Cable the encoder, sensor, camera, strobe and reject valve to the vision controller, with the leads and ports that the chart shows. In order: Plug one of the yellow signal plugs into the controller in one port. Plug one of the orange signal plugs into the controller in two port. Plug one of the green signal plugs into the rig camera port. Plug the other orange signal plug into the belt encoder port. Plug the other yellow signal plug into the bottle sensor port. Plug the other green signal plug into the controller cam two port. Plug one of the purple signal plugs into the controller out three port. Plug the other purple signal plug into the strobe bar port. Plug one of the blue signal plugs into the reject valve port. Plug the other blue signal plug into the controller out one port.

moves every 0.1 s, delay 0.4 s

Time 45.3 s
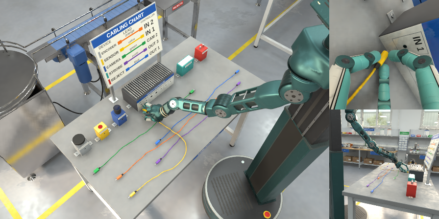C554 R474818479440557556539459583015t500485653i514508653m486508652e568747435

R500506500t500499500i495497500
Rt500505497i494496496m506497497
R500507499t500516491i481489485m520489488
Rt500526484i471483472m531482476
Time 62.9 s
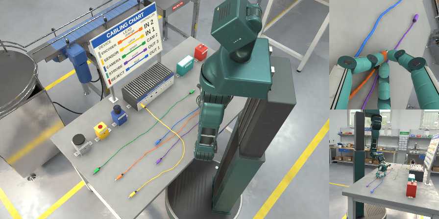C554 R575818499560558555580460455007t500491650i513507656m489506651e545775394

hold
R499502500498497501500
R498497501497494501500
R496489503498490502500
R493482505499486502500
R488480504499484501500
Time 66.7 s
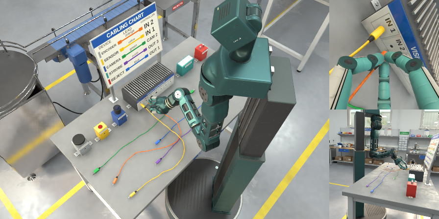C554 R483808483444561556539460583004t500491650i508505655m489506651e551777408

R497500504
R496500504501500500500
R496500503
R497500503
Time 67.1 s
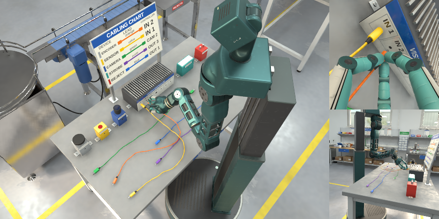C554 R482808485444561556540460583004t500491650i508505655m489506651e550777409

R497499503
R495498504
R494499505
R494499506
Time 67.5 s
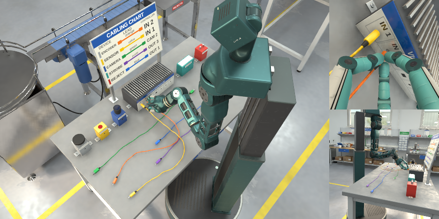C554 R480808486444561557540460582004t500491650i508505655m489506651e550777410

R493499507
R492498508
R492498509
R491498510
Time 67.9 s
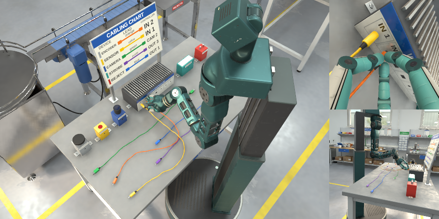C554 R480808487444561556540460583004t500491650i508505655m489506651e549777412

R492499508
hold
Ri500500499
Ri499500499
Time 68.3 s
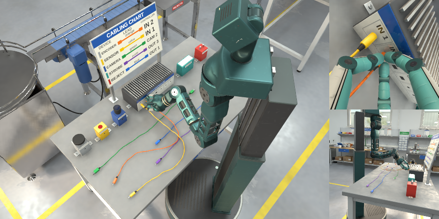C554 R479808488445562556539460583004t500491650i508505655m489506651e548777413

R495499505t500512493m519489487
R499500501t500504498m507496496
R504499497t500499500i501500501m499500500
R508494493500500501500t500498500i501501501m499501500
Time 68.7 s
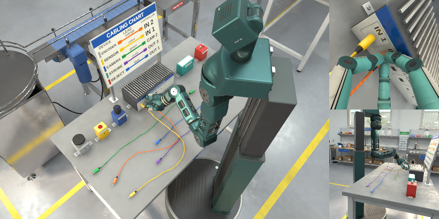C554 R478808488445562556539460583003t500491650i507504654m489506651e548777414

R512488488t500498500i502501500m498501500
R516478483499497500500t500494501i505503500m495503501
R517472479499492499500t500488502i513507499m490506501
R506479475499487498500t500482502i516509499m486508501
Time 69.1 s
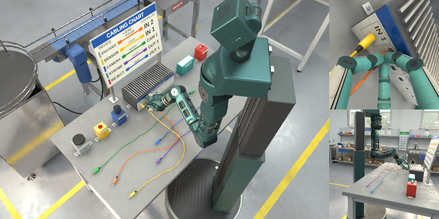C554 R479807488444561556540460583004t500490650i508504654m489506651e549777413

R491491471499484498500i514508499
R480500468499482499500t500492500m494504500
R475504467499481499500t500498500
R474506466499481499500
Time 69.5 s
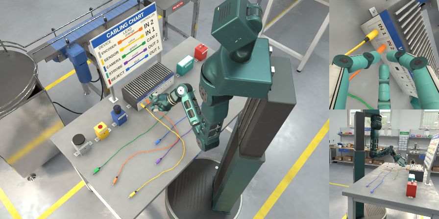C554 R485799481441561552535461585014t500484651i512507654m485509652e550777408

R474506466499482499500
R473507467499482499500
R473507467499481499500
R474506467499481500500
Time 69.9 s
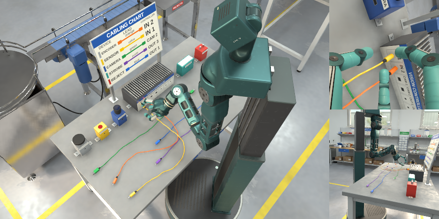C554 R476798465430564533508461592042t500471652i526515653m475515652e551777409

R473506467500481500500
R473506466500481500500
R473505466500482500500
R474504467499482501500
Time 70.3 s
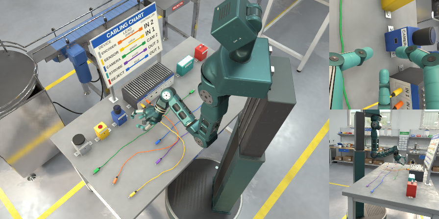C554 R464801449425565512481462591042t500471652i526515653m475515652e548777413

R474504467499481502500
R473504467499481502500
R473505467499482502500
R473505467499482502500
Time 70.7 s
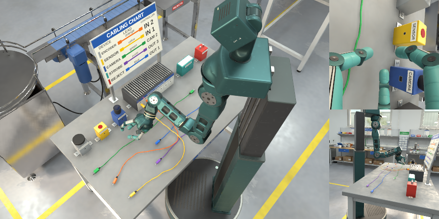C554 R452803434425565491457462582042t500471652i526515653m475515652e542777418

R473504467499482502500
R474504468499482502500
R475504470499483502500
R478505474499486501500
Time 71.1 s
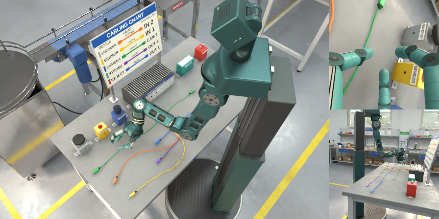C554 R440805418428562469437461567042t500471652i526515653m475515652e531775422

R482507478499489501500
R487509484499492501500
R492509491499496501500
R496506497
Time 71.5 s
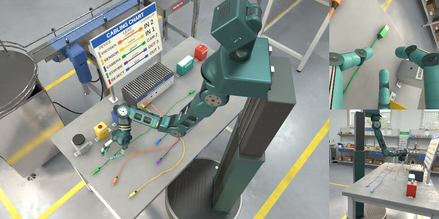C554 R428807404437560450423460549042t500471652i526515653m475515652e516771423

R499502500500500500500
hold
hold
R495506493500499499500t500502500i497498499m502499500
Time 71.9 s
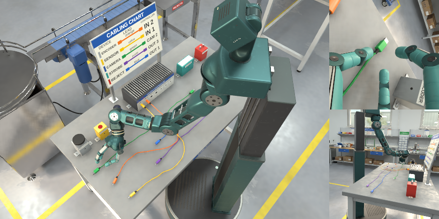C554 R423811398442558443419459542042t500471652i526515653m475515652e507766423

R490511486t500504500i495497499m504498500
R488512485501499500500t500504500i495497500
R489510487501499500500t500504500i496498500m504498500
R492507491t500504500i496498500m504498500
R496505495t500504500i496497500m504498500
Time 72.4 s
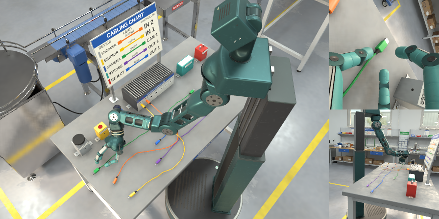C554 R423812397442558443418460542041t500471652i526515653m475515652e506765423

R498503497t500504500i496498500m504498500
R499503499t500504500i496498500m504498500
R500504500t500504500i496498500m504498500
R500504500t500503501i496498500m504498500
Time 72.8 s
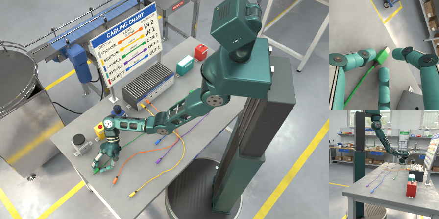C554 R418817391443559443418460540031t500476652i520512652m479512652e500762421

R500504500t500503501i496498500m503498501
R500505500t500498501i496497500m499501501
Ri496497500
R500506500i495497500m498501500
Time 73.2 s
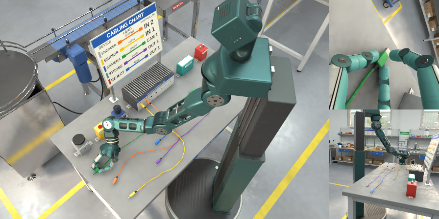C554 R417818391443559443418460540019t500482652i516509652m484509652e499761421

Ri495497500
Ri495497500
R501506500i495497500
Rt500509496i487493491m512493493
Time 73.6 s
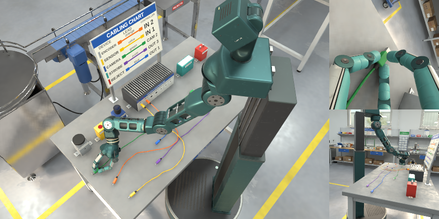C554 R417818391443558443418459540014t500484652i512507653m486508653e499761421

Rt500520489i476486479m525485483
Rt500528482i469482467m535480471
R501506500i469482469m533481473
R501506500501500498500t500526483i470483471
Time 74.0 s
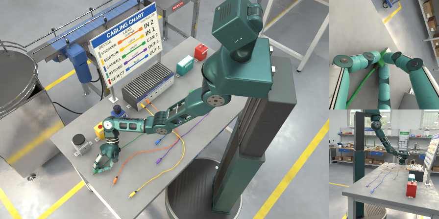C554 R417818391443558442418459540010t500484652i506504653m485508652e499761421

Ri471483472
Ri489494493
Ri511507506
Ri516509507
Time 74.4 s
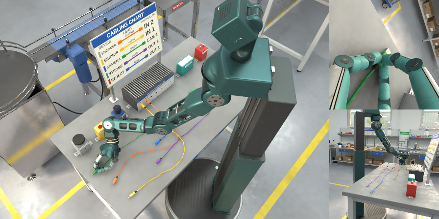C554 R417818391442558442418459541005t500486651i503502650m487507651e499761421

R501506500i518511508
Ri510505504
Ri496498498
hold
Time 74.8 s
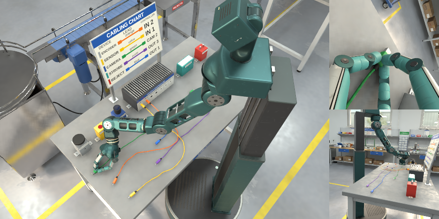C554 R417818391443558442418459540005t500486651i503502650m487507651e499761421

hold
hold
hold
R500501501501503499500
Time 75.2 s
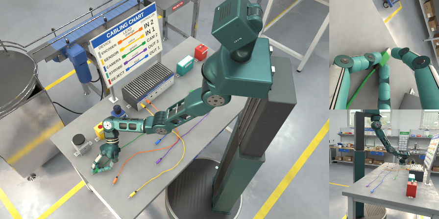C554 R417818391443559443418459540016t500486650i518511657m488507651e498761421

R499496502501507498500
R497488503501511498500
R497482505502515498500
R501481508502517498500
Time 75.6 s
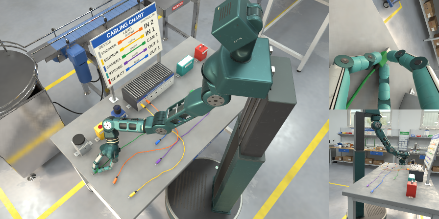C554 R417818391443559443418459541011t500486650i512507654m488507651e498761421

R505482512501518498500
R511485516500519498500
R515488520500519499500
R518490523500519500500
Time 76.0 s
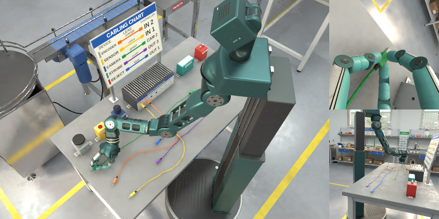C554 R416813393435562456426461554011t500486650i512507654m487507651e504765419

R520491524500519500500
R521491523500519500500
R520491523500518500500
R520492524500518500500
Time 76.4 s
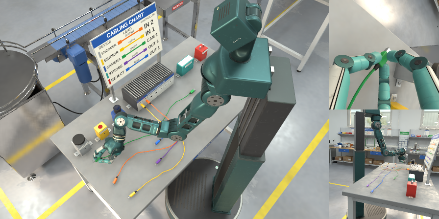C554 R421807401427565477443462573011t500486650i512507654m487507651e516771418

R520493524500519499500
R522495526500519500500
R524496528501519501500
R527499530501519501500
